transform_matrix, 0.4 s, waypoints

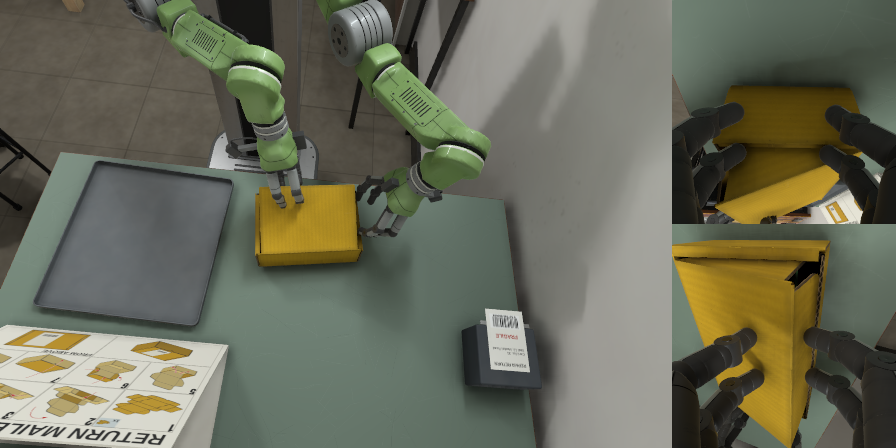R 446 177 118, 25 23 -94, -95 -16 -28, 35, tips 19 -28 148, 18 23 147, -18 25 147, -18 -25 147. L 464 345 81, 7 -46 -89, 99 15 0, 61, tips 18 39 146, 18 -39 147, -18 -39 147, -18 38 147. Base. Camera 825 229 808, -41 6 -91, -7 99 10
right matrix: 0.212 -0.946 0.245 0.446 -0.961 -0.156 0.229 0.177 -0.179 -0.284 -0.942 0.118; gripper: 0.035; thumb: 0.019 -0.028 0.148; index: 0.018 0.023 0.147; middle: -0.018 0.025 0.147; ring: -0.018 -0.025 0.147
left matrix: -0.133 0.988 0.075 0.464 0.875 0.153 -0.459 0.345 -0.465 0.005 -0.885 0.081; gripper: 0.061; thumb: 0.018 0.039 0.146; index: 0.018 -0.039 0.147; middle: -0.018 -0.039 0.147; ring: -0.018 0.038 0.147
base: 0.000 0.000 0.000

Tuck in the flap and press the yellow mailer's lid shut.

right matrix: 0.177 -0.982 0.067 0.435 -0.966 -0.161 0.203 0.176 -0.189 -0.101 -0.977 0.110; gripper: 0.030; thumb: 0.019 -0.021 0.146; index: 0.018 0.025 0.147
left matrix: -0.135 0.988 0.072 0.462 0.881 0.153 -0.447 0.343 -0.453 0.003 -0.892 0.070; gripper: 0.062; middle: -0.018 -0.039 0.148; ring: -0.018 0.042 0.147
